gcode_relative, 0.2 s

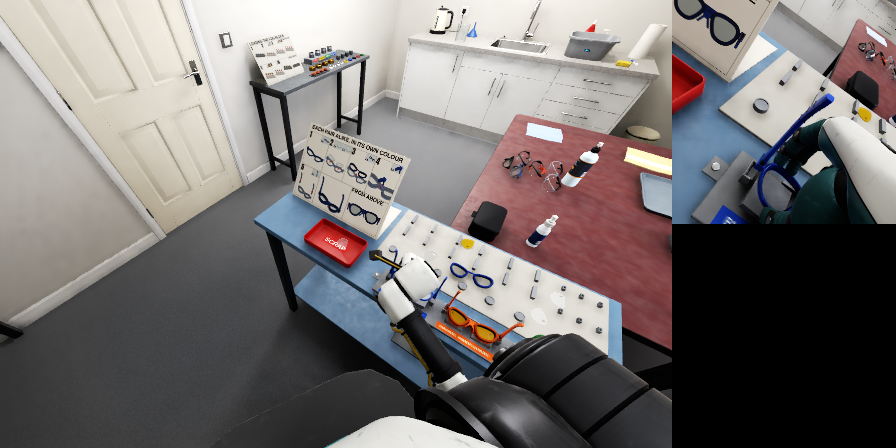R 355 -360 55, 13 8 -99, 61 -80 2, 39, tips 15 19 124, 23 74 125, 6 73 125, -10 43 56, -22 41 51. Base. Head -23 47. Camera 62 -35 714, 63 -26 -73, -39 -92 0

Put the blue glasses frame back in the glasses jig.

G91 G1 X-0.8 Y0.4 Z-0.3 A0.0 B0.0 C0.0 S24.4
